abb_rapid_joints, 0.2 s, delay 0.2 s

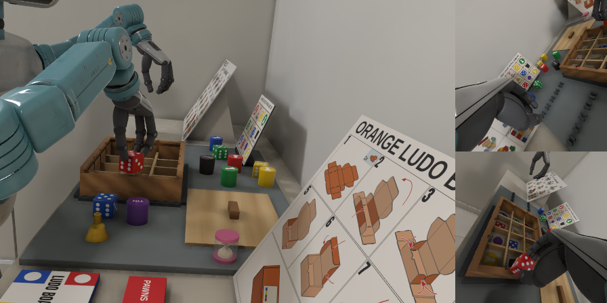R joints 98 51 -59 129 89 -76 17, 454 -115 113, 0 -1 -100, 48 88 -1, 31, tips 15 24 124, 21 70 125, 4 70 125. L joints 132 85 -80 128 97 -81 26, 456 320 183, 0 -1 -100, -94 34 0, 12, tips 15 -33 124, 21 -60 125, 4 -60 125. Torso joints 129. Base. Camera 557 -915 347, 10 96 -26, 99 -8 10
T_ROB_R: MoveAbsJ [98.0,51.0,-59.5,129.4,89.2,-76.4,16.6], vmax, fine, tool0;
T_ROB_R: g_MoveTo 30.9;
T_ROB_R: Set_thumb [15.1,23.8,123.9];
T_ROB_R: Set_index [20.9,69.5,125.2];
T_ROB_R: Set_middle [3.9,69.9,125.1];
T_ROB_L: MoveAbsJ [131.5,85.2,-79.8,127.7,97.3,-81.0,25.7], vmax, fine, tool0;
T_ROB_L: g_MoveTo 12.4;
T_ROB_L: Set_thumb [15.2,-33.0,124.0];
T_ROB_L: Set_index [21.4,-60.3,125.4];
T_ROB_L: Set_middle [3.7,-60.3,125.1];
Set_torso [129.3];
Set_base [0.0,0.0,0.0];

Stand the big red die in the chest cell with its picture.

T_ROB_R: MoveAbsJ [100.7,34.5,-63.6,126.1,90.4,-75.4,12.3], vmax, fine, tool0;
T_ROB_R: g_MoveTo 16.0;
T_ROB_R: Set_thumb [16.1,40.0,120.1];
T_ROB_R: Set_index [21.1,59.3,123.0];
T_ROB_R: Set_middle [4.1,65.0,123.7];
T_ROB_L: MoveAbsJ [131.5,85.2,-79.8,127.8,97.4,-81.0,25.7], vmax, fine, tool0;
T_ROB_L: g_MoveTo 12.0;
T_ROB_L: Set_thumb [15.3,-32.9,124.0];
T_ROB_L: Set_index [21.3,-59.7,125.4];
T_ROB_L: Set_middle [3.7,-59.8,125.2];
Set_base [-0.1,0.1,0.0];
